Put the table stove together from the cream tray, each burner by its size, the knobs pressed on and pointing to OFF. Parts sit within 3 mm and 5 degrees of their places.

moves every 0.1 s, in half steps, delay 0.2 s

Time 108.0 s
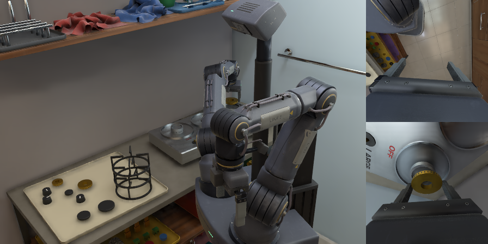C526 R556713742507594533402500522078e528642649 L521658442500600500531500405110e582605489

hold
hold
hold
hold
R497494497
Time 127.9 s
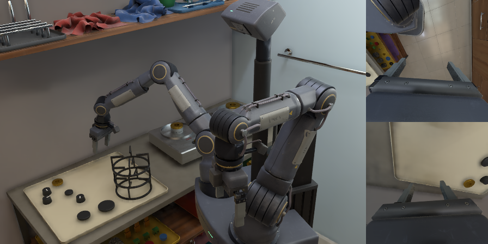C526 R391721635479597513449500414067e474626619 L520658442500600500531500405110e583605489

R411528447503480508500
R413526448503482508500
R415524448503484508500
R419520450502486505500
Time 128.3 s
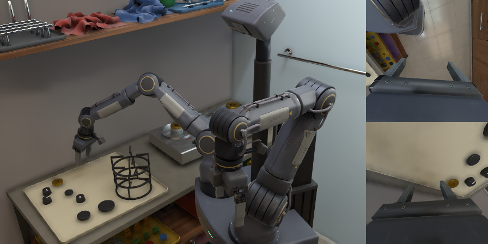C526 R372727623473596511462500407067e461637616 L520658442500600500531500405110e583605489

R429516456502488505500
R438514462500490504500
R449512471
R460514475
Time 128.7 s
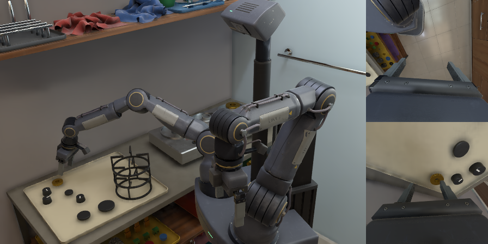C526 R354732613468594510472500404067e449651609 L520658442500600500531500405110e583605489

R476514484
R489512491
hold
R501500498
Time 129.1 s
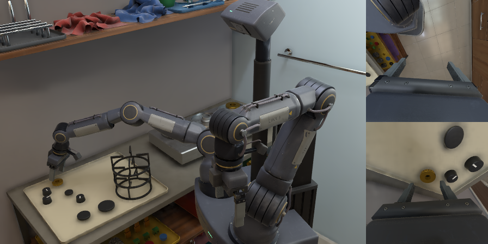C526 R347736608468594509473500404067e442661602 L520658442500600500531500405110e583605489

hold
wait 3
R504496501
hold
hold
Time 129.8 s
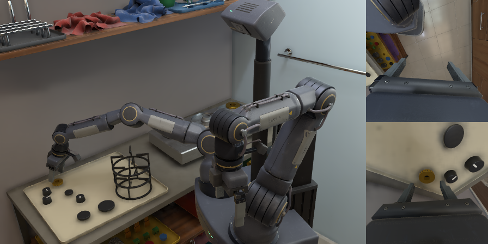C526 R346736608468594509473500404067e442663601 L520658442500600500531500405110e583605489

hold
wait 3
R501508498
R499520497
R499528497
